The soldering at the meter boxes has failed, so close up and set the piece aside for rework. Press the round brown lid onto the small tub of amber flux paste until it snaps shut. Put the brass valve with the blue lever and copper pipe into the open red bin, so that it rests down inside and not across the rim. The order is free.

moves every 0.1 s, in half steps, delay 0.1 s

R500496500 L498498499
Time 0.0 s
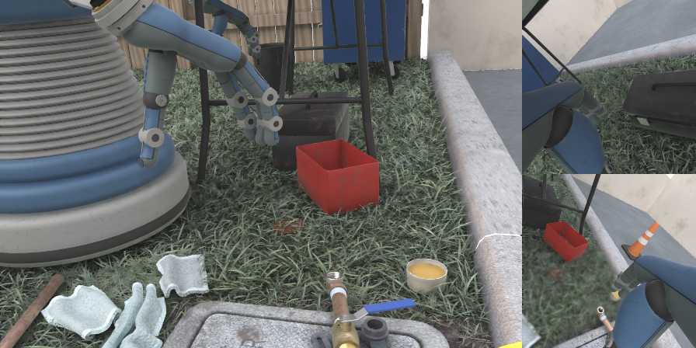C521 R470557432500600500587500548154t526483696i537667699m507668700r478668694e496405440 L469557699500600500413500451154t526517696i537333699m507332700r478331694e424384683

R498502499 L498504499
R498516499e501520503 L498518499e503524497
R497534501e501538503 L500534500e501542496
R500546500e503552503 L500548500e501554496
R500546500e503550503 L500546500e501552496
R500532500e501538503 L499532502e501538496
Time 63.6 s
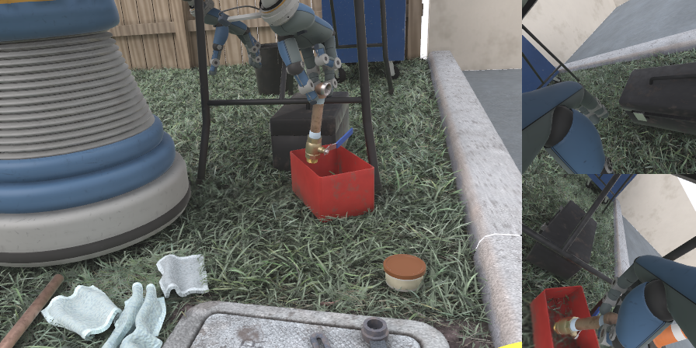C521 R526565544523597489557496582021t527552697i542596699m510603699r482569590e511401482 L469566699500600500413500451154t526517696i537333698m507332700r478331694e425393683

R491484501503540497500e499526521
R493484502503542497500t498528490e499526521
R491486501503542497500e499526521
R491484501504542495500e498528523
R493484502502540494500e498530525
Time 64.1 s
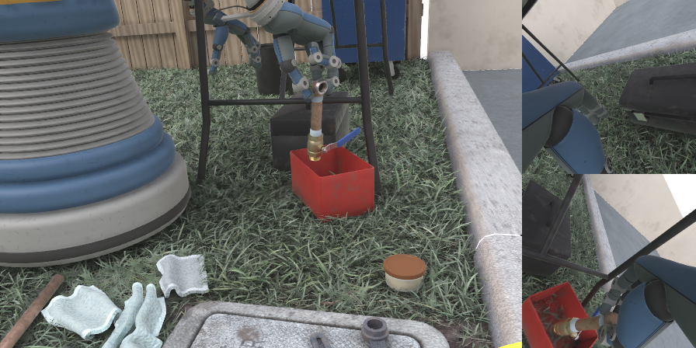C521 R525563544522596484578493562021t526552697i542596699m510603699r482569590e511405486 L469566699500600500413500451154t526517696i537333698m507332700r478331694e425393683

R494484500502542494500
R492486499501540496500
R492484499504542495500
R494484500502536494500
R493486502501532496500
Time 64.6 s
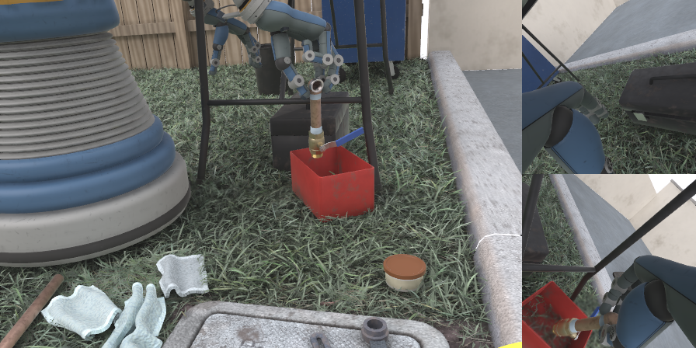C521 R524561543519596480592489537021t526552697i542596699m510603699r482569590e511410489 L469566699500600500413500451154t526517696i537333698m507332700r478331694e425393683

R497488503501520496500
R497490501501512498500
hold
hold
hold
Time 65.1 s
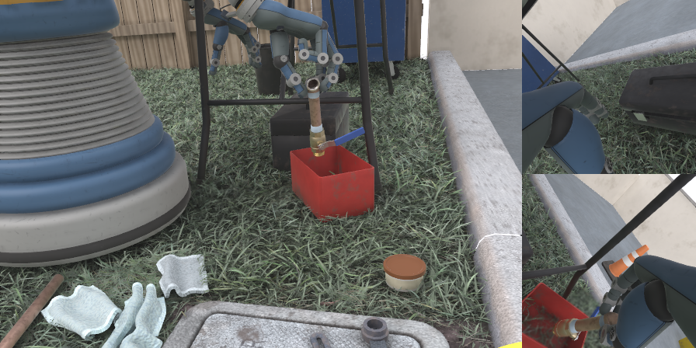C521 R523561543517596478597488522021t526552697i542596699m510603699r482569590e511413492 L469566699500600500413500451154t526517696i537333698m507332700r478331694e425393683

hold
hold
hold
R500494500
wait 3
R496498501492496497500
R491502501485492495500
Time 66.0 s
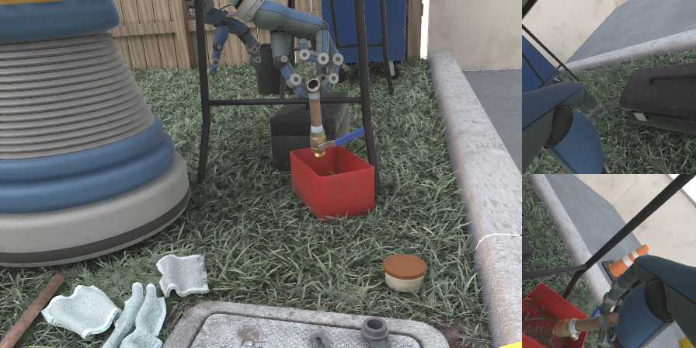C521 R523561543517596478597488522021t526552697i542596699m510603699r482569590e511413492 L469566699500600500413500451154t526517696i537333698m507332700r478331694e425393683

R489508502479488495500
R486512504477488494500
R489528502479490495500e489538556
R489550500482492496500e485554550
R492570497e480568540
